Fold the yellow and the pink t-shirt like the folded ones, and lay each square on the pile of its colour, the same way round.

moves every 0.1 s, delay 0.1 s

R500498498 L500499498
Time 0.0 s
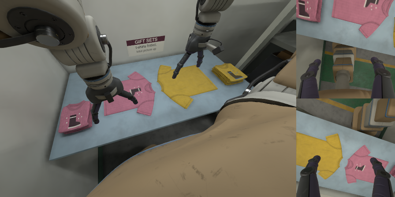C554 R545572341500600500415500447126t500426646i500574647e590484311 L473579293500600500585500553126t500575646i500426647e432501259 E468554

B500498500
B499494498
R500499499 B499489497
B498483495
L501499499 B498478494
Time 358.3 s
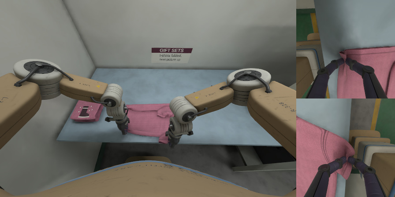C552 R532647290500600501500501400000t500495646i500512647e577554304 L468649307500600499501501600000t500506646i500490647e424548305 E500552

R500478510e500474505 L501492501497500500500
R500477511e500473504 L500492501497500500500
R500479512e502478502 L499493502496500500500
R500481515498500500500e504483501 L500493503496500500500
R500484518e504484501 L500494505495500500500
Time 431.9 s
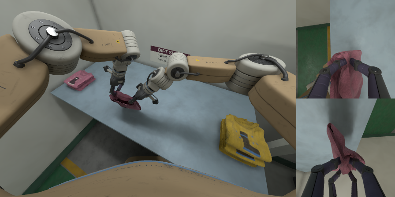C552 R479609332439578515456483412005t500486644i500507646e573544305 L454608344465594499544517588001t500516644i500498645e451524302 E500552

L500499498
hold
hold
hold
hold
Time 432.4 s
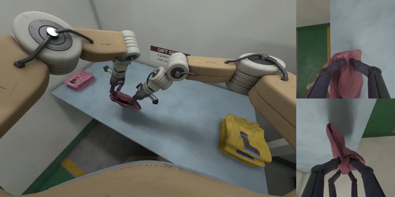C552 R479609332439578515456483412005t500486644i500507646e573544305 L454608344465594499544517588001t500516644i500498645e452524301 E500552

hold
hold
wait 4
R498498495499500501500 L496499494499500501500e501497499
R495498492498500501500 L493498490e497493500
R492498489498499501500 L491498487498499501500e494492500
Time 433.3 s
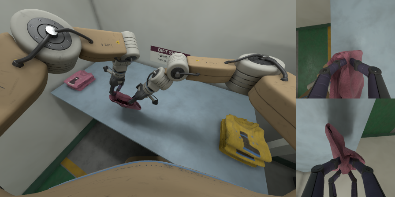C552 R478609331438577514456481412005t500486644i500507646e573544305 L453609343464593498544519588001t500516644i500498645e452524301 E500552

R490499487498499501500 L490499485498499501500
R489499485498499501500 L489498484498499501500
R489498484498499501500 L488498483498499501500e489493501
R489498484498499501500 L487498482497499501500e489492500
R489498484498500501500 L487498482497499501500e488493500
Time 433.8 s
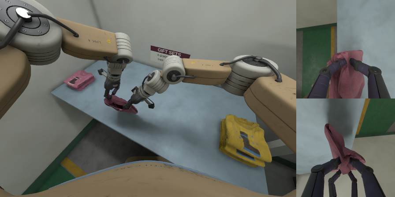C552 R473608324437577511458478412005t500486644i500507646e570545305 L448608336463593495542522588001t500516644i500498645e445518302 E500552

R488498483498500501500 L487498482
R488498483498499501500 L488499482498499501500
R488499484497499501500 L488499482497499501500e493492498
R489499484497499502500 L489498483497499501500
R491498485 L489498485498499501500
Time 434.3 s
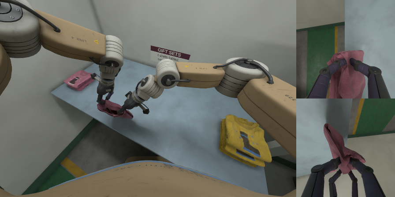C552 R466608316436576507459473413005t500486644i500507646e566547305 L441608327461592490541526587001t500516644i500498645e438514301 E500552

R491498487498499501500 L490499486498499501500
R492498489498499501500 L492498488497499501500
R494499491498499501500 L494498490497500501500
R497499494 L497498493498500501500
hold
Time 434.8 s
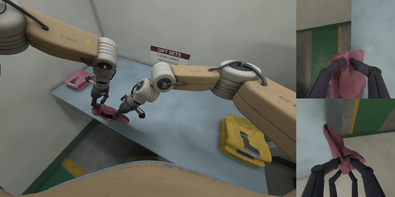C552 R462608310434575503461469413005t500486644i500507646e562548304 L437608322460591486539531587001t500516644i500498645e434512301 E500552

R501498498 Li500531478
hold
hold
Lt500479490
L501499499
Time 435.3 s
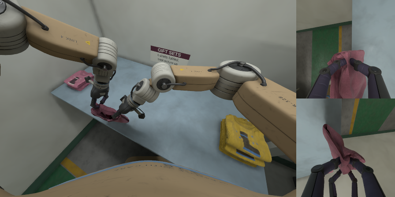C552 R462608310434575503461469413005t500486644i500507646e562548304 L437608321460590485539531587001t500516644i500498645e433512301 E500552

L502498500
hold
hold
L500499498501500500500
hold
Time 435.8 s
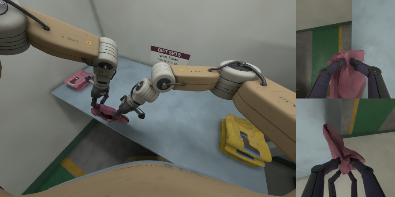C552 R462608310434575503461469413005t500486644i500507646e562548304 L437608322460591486539531587001t500516644i500498645e434512301 E500552

hold
L501498499
B502504500
B505510499
B508517499
